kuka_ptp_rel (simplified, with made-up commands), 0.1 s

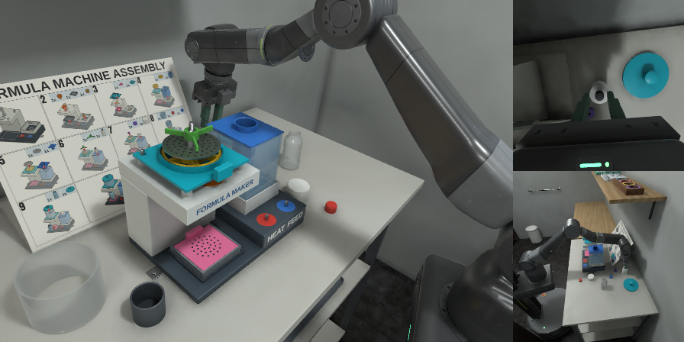R joints 12 63 39 -1 68 3, 773 -224 95, 16 -5 -99, -26 -97 0, 32. Torso joints 425. Base. Camera 286 524 516, 34 -77 -54, -88 -46 9

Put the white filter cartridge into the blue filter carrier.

PTP_REL {A1 -0.01, A2 0.17, A3 -0.01, A4 0.00, A5 -0.17, A6 0.01}
GRIP(7.7)
